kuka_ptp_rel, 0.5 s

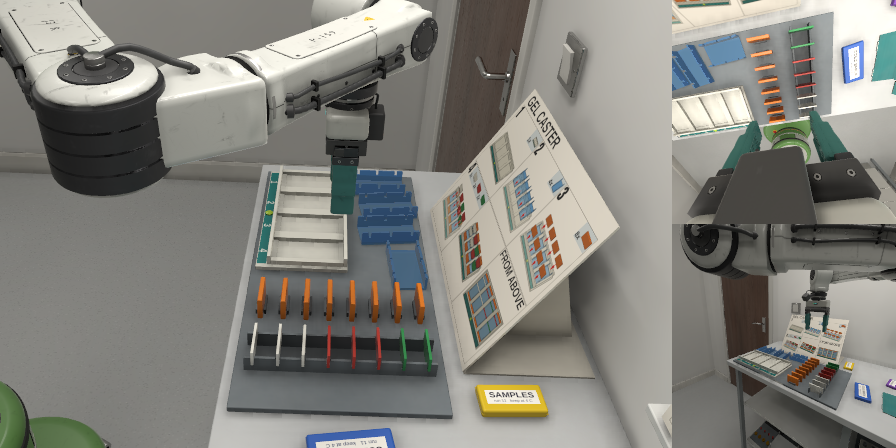R joints 66 88 -88 114 -91 93 -133, 715 -63 256, 0 -1 -100, 1 -100 1, 70. Torso joints 558. Base. Camera 686 -802 707, 3 82 -57, 100 0 5

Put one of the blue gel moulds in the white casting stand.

PTP_REL {A1 -16.88, A2 -3.59, A3 -2.52, A4 -5.50, A5 -4.33, A6 -1.89, A7 10.97}
SET_torso({t1 1.1})
